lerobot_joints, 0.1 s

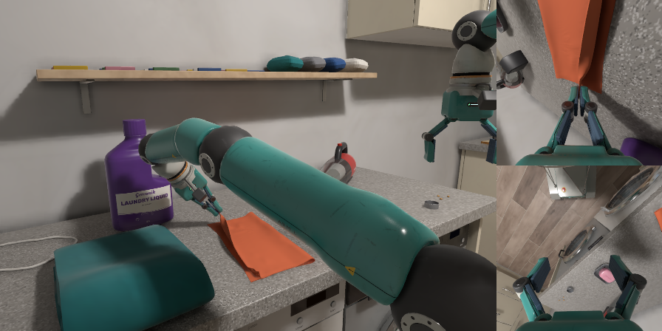R joints -43 37 72 -15 85 46, 434 65 212, 0 0 -100, 0 100 0, 96. L joints 51 49 37 28 81 -22, 527 596 52, 50 -41 -77, -41 67 -62, 2. Torso joints 542. Camera -257 321 356, 95 22 -22, 22 -98 -2
{"right_j1.pos": -42.9, "right_j2.pos": 36.7, "right_j3.pos": 72.4, "right_j4.pos": -14.6, "right_j5.pos": 85.0, "right_j6.pos": 46.0, "right_grip.pos": 100, "left_j1.pos": 51.1, "left_j2.pos": 49.3, "left_j3.pos": 37.0, "left_j4.pos": 27.9, "left_j5.pos": 80.6, "left_j6.pos": -22.4, "left_grip.pos": 2, "t1.pos": 542.0}

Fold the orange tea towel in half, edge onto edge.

{"right_j1.pos": -42.9, "right_j2.pos": 36.8, "right_j3.pos": 72.4, "right_j4.pos": -14.6, "right_j5.pos": 85.0, "right_j6.pos": 46.0, "right_grip.pos": 100, "left_j1.pos": 52.4, "left_j2.pos": 50.9, "left_j3.pos": 38.1, "left_j4.pos": 31.0, "left_j5.pos": 78.7, "left_j6.pos": -25.1, "left_grip.pos": 0, "t1.pos": 542.1}
